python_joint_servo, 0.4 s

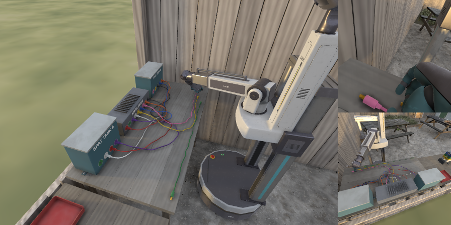R joints 32 79 120 -33 -101 163, 446 -395 47, 3 -41 -91, -99 10 -8, 11, tips 17 27 103, 18 68 105, 7 37 86, -8 32 78, -18 32 70. Torso joints 662. Base. Camera 410 1046 902, 15 -77 -62, -98 -21 2
arm.servo_j([0.551, 1.387, 0.120, -0.573, -1.770, 2.840])
arm.gripper.move(0.011)
arm.move_thumb(0.017, 0.027, 0.103)
arm.move_index(0.018, 0.068, 0.105)
arm.move_middle(0.007, 0.037, 0.086)
arm.move_ring(-0.008, 0.032, 0.078)
arm.move_little(-0.018, 0.032, 0.070)
torso.move(0.662)
base.move(0.000, 0.000, 0.000)

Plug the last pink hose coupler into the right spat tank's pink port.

arm.servo_j([0.562, 1.377, 0.123, -0.573, -1.761, 2.838])
arm.move_middle(0.007, 0.036, 0.086)
arm.move_ring(-0.009, 0.032, 0.077)
